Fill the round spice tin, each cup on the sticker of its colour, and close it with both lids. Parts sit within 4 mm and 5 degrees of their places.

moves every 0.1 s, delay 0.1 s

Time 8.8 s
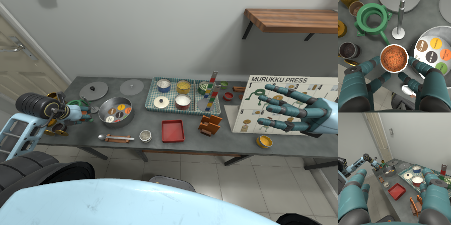C555 R567559296416515553555526579112t519434631i519566631m481566631r481434631e614591202 L398618323484591539593501537050t519532631i519466631m481484628r481516628e391589230 E512555

L526499517501523499500
L526499517500523500500
L527499517500523500500
L527499517500524500500
L527499517501524500500
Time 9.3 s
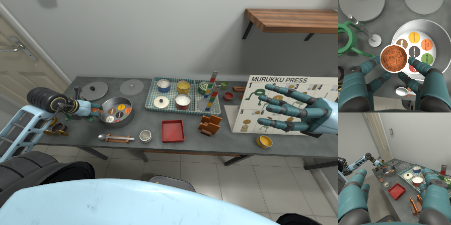C555 R567559296416515553555526579112t519434631i519566631m481566631r481434631e614591202 L409618330499591542600500503050t519532631i519466631m481484628r481516628e387586237 E512555

L526499517501524500500
L526499517500523499500
L526499518500523499500
L527499518500524499500
L527499517501524500500
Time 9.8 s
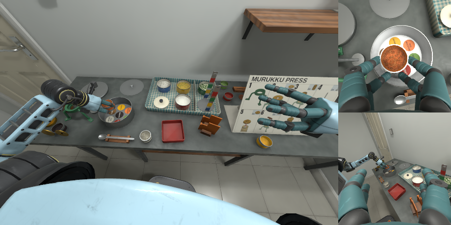C555 R567559296416515553555526579112t519434631i519566631m481566631r481434631e614591202 L421618338513591540595500468050t519532631i519466631m481484628r481516628e383580247 E512555

L527499517501524500500t500487498i500521496m500501500r500499500
L524499516501521499500
L521499514500519499500
L515499510500514499500
L510499506500509500500
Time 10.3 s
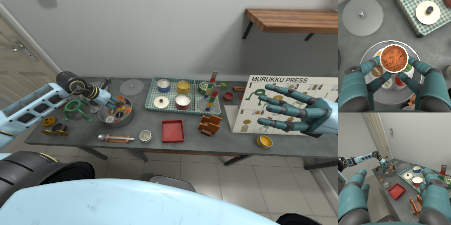C555 R567559295416515553555526579112t519434631i519566631m481566631r481434631e614591201 L432618345526591533579500439050t519532631i519466631m481485627r481515627e380569260 E512555

L505499503501505500500t500488498i500520496m500499500r500501500
hold
Lt500489498i500519496m500498501r500502501
hold
Lt500488498i500520496m500500501r500500501
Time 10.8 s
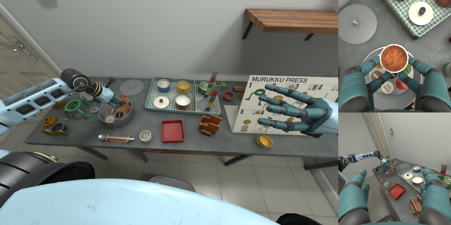C555 R567559295416515553555526579112t519434631i519566631m481566631r481434631e614591201 L435618347529591531573501432050t519532631i519466631m481484628r481516628e380563265 E512555

Lm500501500r500499500
hold
hold
L500498498t500489498i500519496m500499500r500501500
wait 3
L499504498
L499510497
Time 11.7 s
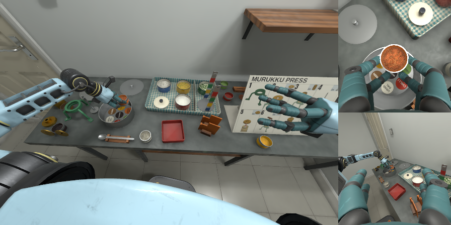C555 R567559295416515553555526579112t519434631i519566631m481566631r481434631e614591201 L435618347529590532573501432050t519532631i519466631m481484628r481517628e380563264 E512555

L499519497500500499500
L499526498
L500529499
L501528500
L502525501
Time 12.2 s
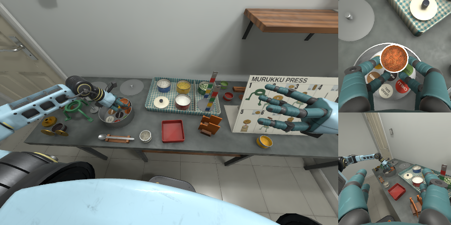C555 R567559295416515553555526579112t519434631i519566631m481566631r481434631e614591201 L435626347529590531573500432050t519532631i519466631m481483628r481517628e380564264 E512555

L503522501
L503518500
L502514499t500491499i500515498
L500508499t500497500i500505500
L500504499t500501500i500499500m500499500r500501500
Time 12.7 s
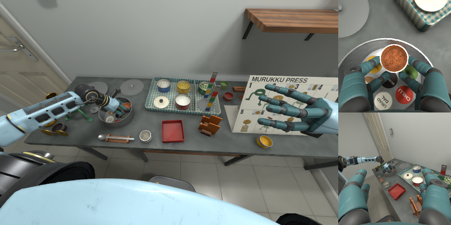C555 R567559295416515553555526579112t519434631i519566631m481566631r481434631e614591201 L436636347529590531573500432050t518532631i519466631m481483628r481517628e382569265 E512555

Lt500503500i500497500m500497500r500503500
Lt500505500i500495500m500494501r500506501
Lt500509500i500491500m500482502r500518502
Lt500505500i500494500m500482502r500518502
Lt500501500i500500499m500485502r500515502
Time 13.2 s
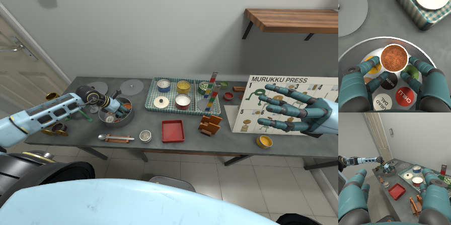C555 R567559295416515553555526579112t519434631i519566631m481566631r481434631e614591201 L436637347529590531573500432062t518538631i519460631m481477629r481523629e382570265 E512555

Li500503500
Lm500496500r500504500
Li500502500
hold
Lm500499500r500501500
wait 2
L500494499
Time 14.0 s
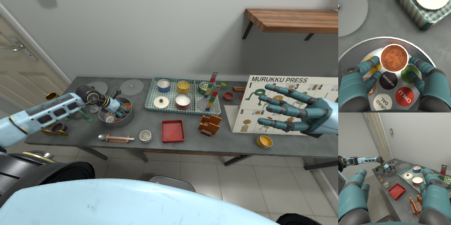C555 R567559295416515553555526579112t519434631i519566631m481566631r481434631e614591201 L436637347529590531573500432062t518539631i519461631m481461631r481539631e382570265 E512555

L500486499
L499475499
L500466498e495479499
L498463496500497500500e496490493
L496466493500494500500t500502500i500498500m500497500r500503500
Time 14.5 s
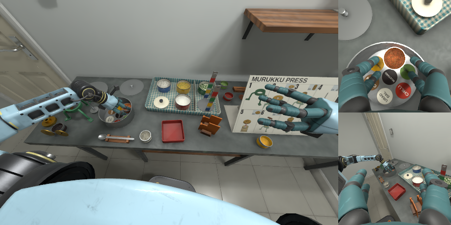C555 R567559295416515553555526579112t519434631i519566631m481566631r481434631e614591201 L436628347529590532573500432062t518539631i519461631m481461631r481539631e381564266 E512555

L488477487499488501500
L480487482499482501500i500498500
L476495480498478502500
L476497482498476502500
L479498484497476502500
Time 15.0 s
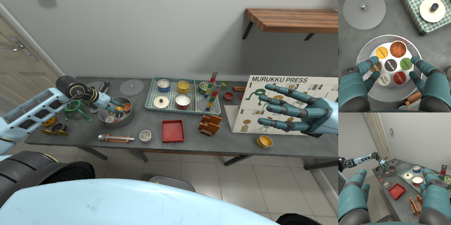C555 R567559295416515553555526580112t519434631i519566631m481566631r481434631e614591202 L429620341521591536586500449066t518541631i519459631m481459631r481541631e381573256 E512555

L482498487497476501500
L483498489497476501500
L484497490497476501500
L484497491497476501500
L485497493497477500500
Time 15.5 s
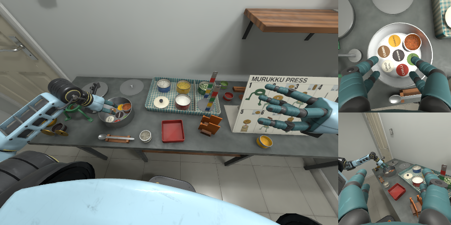C555 R567559296416515553555526579112t519434631i519566631m481566631r481434631e614591202 L421619336507593537598500482066t518541631i519459631m481459631r481541631e382578249 E512555

L486498494497477500500
L486498494497477500500
L486498495497476500500
L487497495497476500500
L487497496497476500500
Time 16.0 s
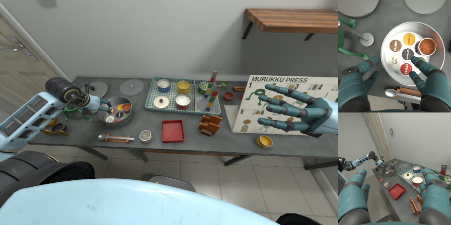C555 R567559296416515553555526579112t519434631i519566631m481566631r481434631e614591202 L415619334495594533599499517066t518541631i519459631m481459631r481541631e382579249 E512555

L487497496497477500500
L487497496497477499500
L487497496498477499500
L486498495498476499500
L486498496498476499500
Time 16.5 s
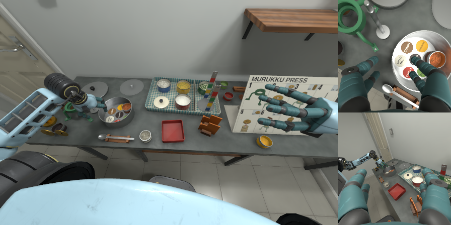C555 R567559295416515553555526579112t519434631i519566631m481566631r481434631e614591201 L409618333486596525587500550066t518541631i519459631m481459631r481541631e382579251 E512555

L487497496498477498500
L487497496498477498500
L486497496498477498500
L486497495498477498500
L486497495498477498500
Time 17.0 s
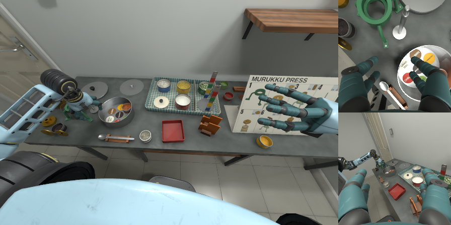C555 R567559295416515553555526579112t519434631i519566631m481566631r481434631e614591201 L403617331481597516564499577066t518541631i519459631m481459631r481541631e383579253 E512555

L487497496498476498500e497492504
L486497496498476498500e495488502
L486497496499477498500e496489502
L486497495499477497500e498493501
L486497496499477497500e497492500
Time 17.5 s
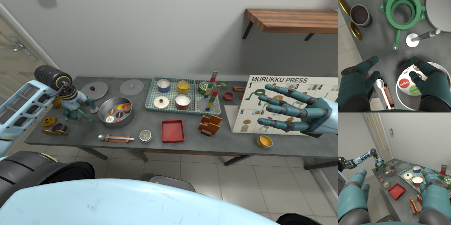C555 R567559295416515553555526579112t519434631i519566631m481566631r481434631e614591201 L397616329481598507534500594066t518541631i519459631m481459631r481541631e382576255 E512555

L486498496499476497500e497492500
L486498496500476498500
L487497496500477498500
L487497495500477498500e498495498
L486497495500477497500e498494498
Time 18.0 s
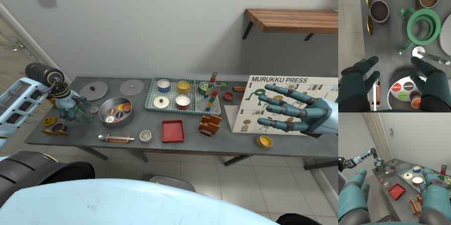C555 R567559295416515553555526579112t519434631i519566631m481566631r481434631e614591201 L391615328484599500500500600066t518541631i519459631m481459631r481541631e381574255 E512555

L486497495501477497500
L486497495501477497500
L486497495501476498500e498496497
L486497496501476498500e498495498
L486498496501477498500e498496497
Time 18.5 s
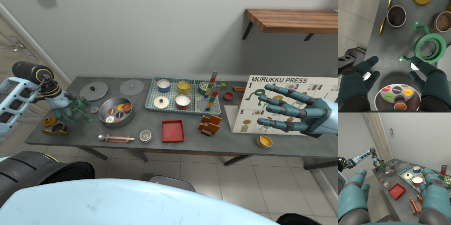C555 R567559295416515553555526579112t519434631i519566631m481566631r481434631e614591201 L385614326489599496465500594066t518541631i519459631m481459631r481541631e381574254 E512555

L485498496501477497500
L485499495501477497500e500500496
L484500495502477498500e499498495
L483501495502477498500e499498495
L482502495502477498500
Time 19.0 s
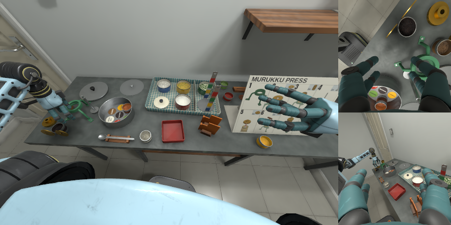C555 R567559295416515553555526579112t519434631i519566631m481566631r481434631e614591201 L379614324494600495435500576066t518541631i519459631m481459631r481541631e380573252 E512555

L481503496502476498500
L478506496502476499500
L476509497502476499500
L472514497503477499500
L468519498503477499500
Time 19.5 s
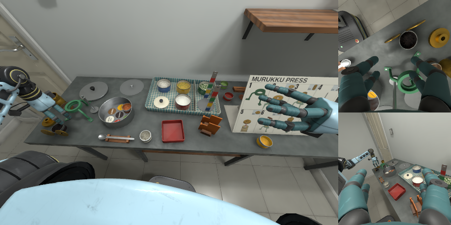C555 R567559295416515553555526579112t519434631i519566631m481566631r481434631e614591202 L370616323499600497413500549066t518541631i519459631m481459631r481541631e381574250 E512555

L468520498503479500500
L471519498502482500500
L478514498502486500500
L485509499501491501500
L492504499501495501500
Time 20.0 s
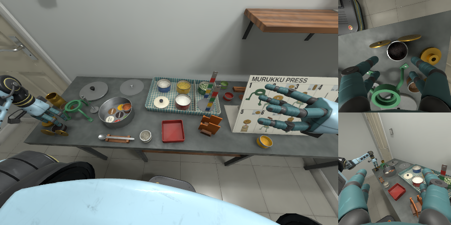C555 R567559295416515553555526579112t519434631i519566631m481566631r481434631e614591201 L358624323501600500403501523066t518541631i519459631m481459631r481541631e381576251 E512555

hold
hold
hold
L501504500
L501510500
L501518500
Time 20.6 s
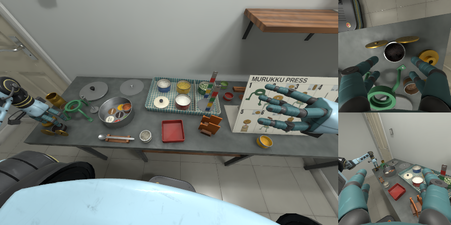C555 R567559296416515553555526579112t519434631i519566631m481566631r481434631e614591202 L356625323500600500402500521066t518541631i519459631m481459631r481541631e381576251 E512555

L500523499
L500522499500500500500
L500517499
L501510499
hold
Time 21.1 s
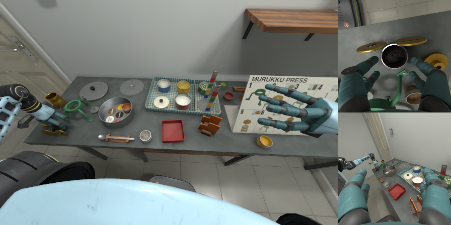C555 R567559295416515553555526579112t519434631i519566631m481566631r481434631e614591201 L356634323500600500402500521066t518541631i519459631m481459631r481541631e382577251 E512555

hold
Lt500494500i500506500m500506500r500494500
L500499499t500488500i500512500m500512500r500488500
Lt500499500i500502500m500503500r500497500
Lt500495499i500509499m500509499r500491499
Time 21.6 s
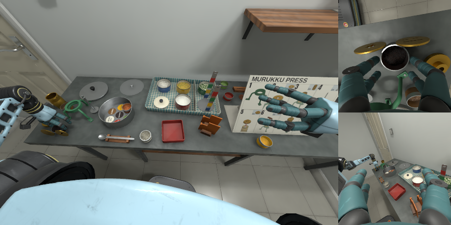C555 R567559296416515553555526579112t519434631i519566631m481566631r481434631e614591202 L356635323500600500402500521056t518536631i519464631m481463631r481537631e382577251 E512555

Lt500492499i500514498m500513498r500487498
Lt500487498i500519497m500518497r500482497
hold
Lt500486498i500520496m500510498r500490498
hold
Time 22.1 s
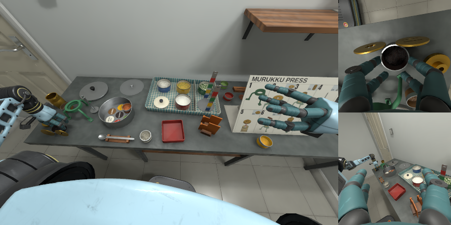C555 R567559295416515553555526579112t519434631i519566631m481566631r481434631e614591201 L356635323500600500402500521050t518533631i519467631m481481629r481519629e382577251 E512555

Lt500487498i500519496m500502500r500498500
Lt500490498i500516497m500497501r500503501
Lt500492499i500512498m500493502r500507502
Lt500494499i500510499m500491502r500509502
Lt500495500i500508499m500492502r500508502e503506501
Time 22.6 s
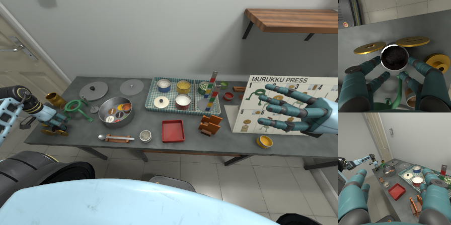C555 R567559295416515553555526579112t519434631i519566631m481566631r481434631e614591201 L356635323500600500402500521050t519533631i519467631m481481629r481519629e382577251 E512555

L500499499t500493499i500511498m500497500r500503500e508518504
Lt500490499i500517497m500505499r500495499e515530507
Lt500487497i500520495m500510497r500490497e520536511
Li500521495e523536515
L501499500t500488498i500519496m500505499r500495499e525534518
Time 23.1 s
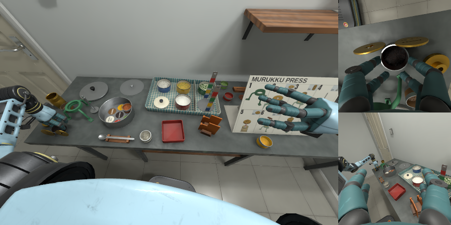C555 R567559296416515553555526579112t519434631i519566631m481566631r481434631e614591201 L356635323500600500402500521049t518532631i519467631m481482629r481518629e386586253 E512555

Lt500490499i500516497m500498501r500502501e525531520
Lt500493499i500512498m500493502r500507502
Lt500494500i500509499m500491502r500509502e511511509
Lt500495500m500492502r500508502
Lt500493499i500511498m500497500r500503500
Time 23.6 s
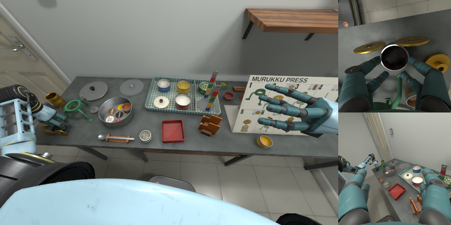C555 R567559295416515553555526579112t519434631i519566631m481566631r481434631e614591201 L356635323500600500402500521050t518533631i519466631m481478630r481522630e394596259 E512555

Lt500490498i500516497m500504499r500496499
Lt500487497i500521495m500510497r500490497
hold
L500495499t500489498i500519496m500504499r500496499
L500489499t500491499i500516497m500498501r500502501e495495498
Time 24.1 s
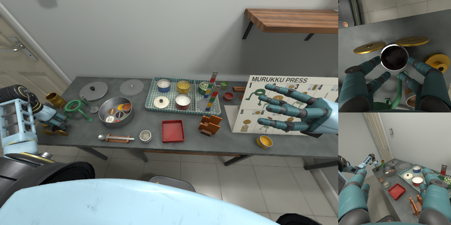C555 R567559295416515553555526579112t519434631i519566631m481566631r481434631e614591201 L356635323500600500402500521049t518532631i519467631m481484628r481516628e395597259 E512555

L500478499t500493499i500513498m500494502r500506502e489488496
L500467498t500495499i500510498m500491502r500509502e483480494
L501459499i500509499e480474493
L501455499t500494499i500511498m500496500r500504500e479470494
L507460501500504500500t500490499i500516497m500504499r500496499e482472495
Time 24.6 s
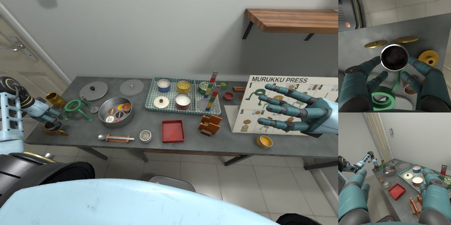C555 R567559296416515553555526579112t519434631i519566631m481566631r481434631e614591201 L356624323500600500402500521050t518533631i519466631m481477630r481523630e390591258 E512555

L515468504500509500500t500487498i500521496m500510498r500490498e486476496
L523479506500515500500m500509498r500491498e489480495
L527487507500520499500i500520496e490481494
L529493506500523499500t500489498i500517497m500499500r500501500e490480492
L530497505500524499500t500492499i500513498m500494502r500506502e491480492
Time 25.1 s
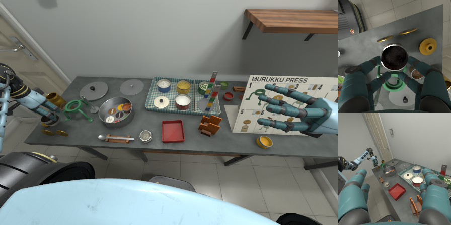C555 R567559295416515553555526579112t519434631i519566631m481566631r481434631e614591201 L363613325499600500407499538049t518533631i519467631m481485628r481515628e384581255 E512555

L530500503500524499500t500494499i500510498m500491502r500509502e492481493
L529501503500524499500t500495500i500509499m500492502r500508502e494486496
L529500503500524499500t500494500i500510499m500496501r500504501
L529500503500524500500t500490499i500516497m500503499r500497499
L529500503500524500500t500487497i500521495m500509497r500491497
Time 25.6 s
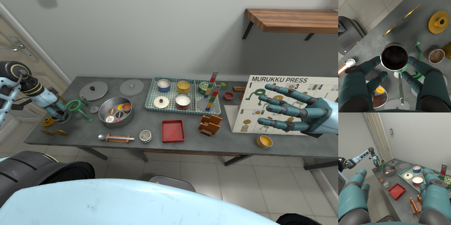C555 R567558296416515553555526579112t519434631i519566631m481566631r481434631e614591202 L376613327500600500426500568050t518533631i519466631m481477630r481523630e381574253 E512555

L528500503500524500500m500509497r500491497
L527500503500524499500t500489498i500519496m500504499r500496499
L526500503500524499500t500491499i500516497m500499501r500501501
L523500503500524499500t500492499i500514498m500495502r500505502
L521500503500523499500t500494499i500511498m500493502r500507502
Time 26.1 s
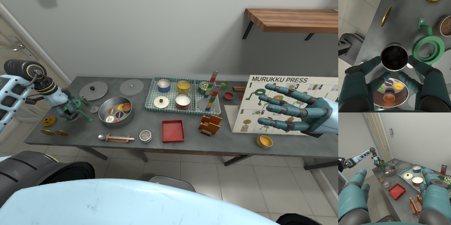C555 R567558295416515553555526579112t519434631i519566631m481566631r481434631e614591202 L387613329499600500455500589050t518533631i519467631m481483628r481517628e380572254 E512555

L518500502500523500500t500494499i500510498m500493501r500507501
L516500502500523500500m500496501r500504501
L514500502500524500500t500491498i500515497m500502499r500498499
L513499502500524499500t500488498i500520496m500508498r500492498
L512499502500524499500t500487498i500521496m500509498r500491498
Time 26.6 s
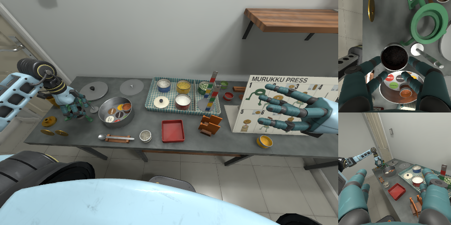C555 R567558295416515553555526579112t519434631i519566631m481566631r481434631e614591201 L395614331499600499488501599050t518533631i519466631m481478629r481522629e380570257 E512555

L512500502500524500500t500488498i500520496
L511500502500524500500t500489499i500518497m500501500r500499500
L511500502500523500500t500492499i500514498m500495501r500505501
L510500502500523499500t500494499i500511498m500492502r500508502
L510500502501523500500t500495500i500509499m500491502r500509502
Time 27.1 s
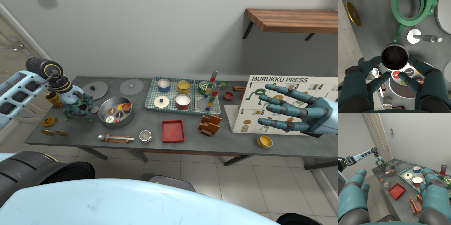C555 R567558295416515553555526579112t519434631i519566631m481566631r481434631e614591201 L399614332499600499523501597050t518533631i519466631m481483629r481517629e380567259 E512555

L510500502500524500500m500494501r500506501
L509500502500524500500t500491499i500514498m500501500r500499500
L509499503500524500500t500487498i500520496m500508498r500492498
L508500502500524499500t500487497i500521495m500510497r500490497
L508499502501524499500i500519496m500506498r500494498
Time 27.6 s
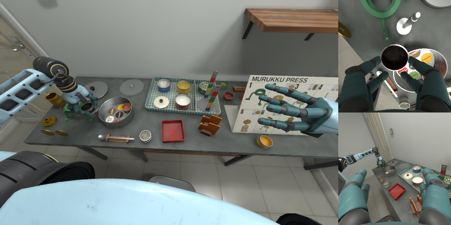C555 R567558295416515553555526579112t519434631i519566631m481566631r481434631e614591201 L403614333499600499556501583050t518533631i519467631m481481629r481519629e379564261 E512555

L508500502501523499500t500490498i500517497m500499500r500501500
L508500502500523500500t500493499i500513498m500494502r500506502
L509500502500523500500t500494499i500510498m500492502r500508502
L509499502500524500500
L509500502500524500500t500493499i500513498m500498500r500502500
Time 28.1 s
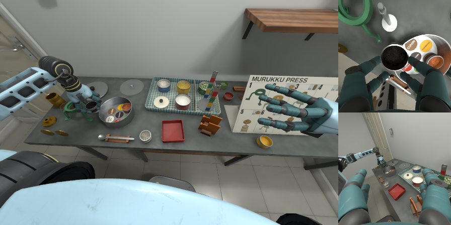C555 R567558295416515553555526579112t519434631i519566631m481566631r481434631e614591201 L407614335500600500581501559050t518533631i519466631m481479629r481521629e380561263 E512555

L508500502500524500500t500489499i500518497m500505499r500495499
L508500502500523500500t500487498i500521496m500509498r500491498
L508500502500523500500i500521495
L508500502501523499500t500489498i500518496m500503499r500497499
L508499502501524499500t500491498i500515497m500496501r500504501
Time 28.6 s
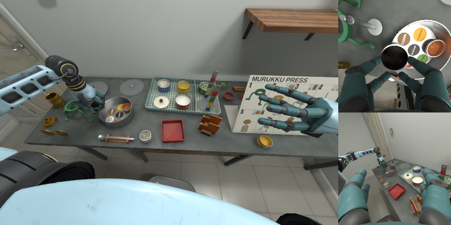C555 R567558295416515553555526579112t519434631i519566631m481566631r481434631e614591201 L410615336499600499596501527049t518533631i519467631m481485628r481515628e380556266 E512555

L508500502500524499500t500493499i500511498m500492502r500508502
L508500502500524500500t500495499i500509498m500491502r500509502
L508500502500523500500
L508499502500523500500t500492499i500515498m500501500r500499500
L508499502500524500500t500488498i500520496m500508498r500492498
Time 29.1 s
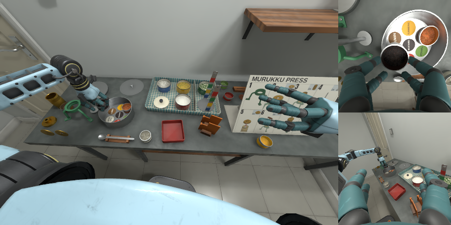C555 R567558295416515553555526579112t519434631i519566631m481566631r481434631e614591201 L414615337500600500600500492050t518533631i519466631m481476630r481524630e381552269 E512555

L508500502500524500500t500487498i500521496m500510498r500490498
L508500502500524500500i500520496m500507498r500493498
L508500502500523500500t500488498i500518496m500501499r500499499
L508500502500523499500t500490499i500514498m500496501r500504501
L508500502500524499500t500493499i500511498m500492502r500508502
